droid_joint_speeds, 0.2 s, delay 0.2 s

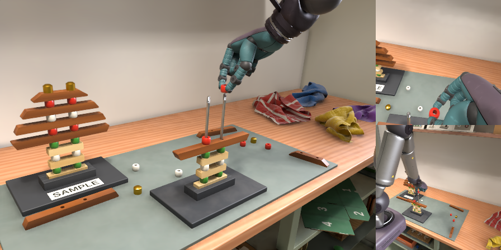R joints 41 23 43 134 6 -14 10, 468 58 259, 11 41 -91, 96 -26 0, 5, tips 16 32 124, 16 59 125, 7 44 63, -10 42 56, -22 41 51. Torso joints 851. Base. Camera 29 537 394, 71 -62 -33, -64 -77 4

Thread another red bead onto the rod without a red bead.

[-0.03, 0.05, -0.03, 0.01, 0.00, -0.05, -0.02, 1.00, 0.000, 0.000, 0.000, 0.000, 0.000, 0.000, 0.000, 0.000, 0.000, 0.000, 0.000, 0.000, 0.000, 0.000, 0.000, 0.000, 0.000, 0.000, 0.00]
